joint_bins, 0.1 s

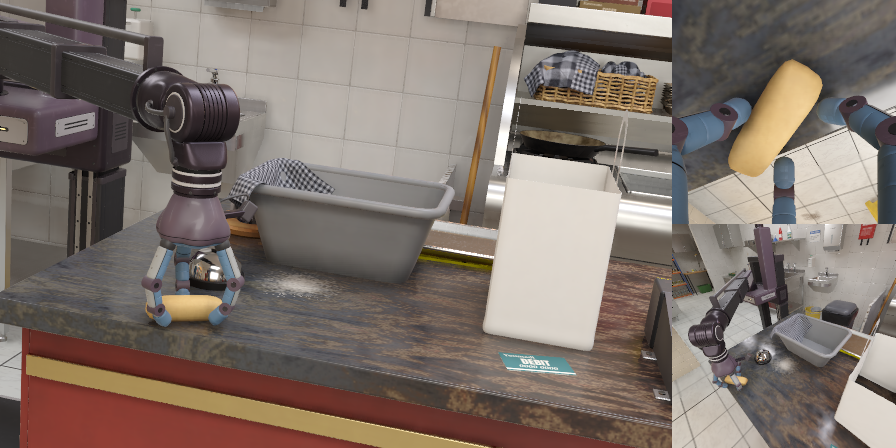R joints -51 250 237 0 -90 19, 637 717 940, 0 0 -100, 85 53 0, 55, tips 0 -36 147, 31 18 147, -31 18 147. Torso joints 706. Camera 1630 1087 1335, -95 -19 -25, -22 97 11

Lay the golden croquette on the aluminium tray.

128 128 128 128 128 128 82 128 129 128 127 127 128 129 127 128 128
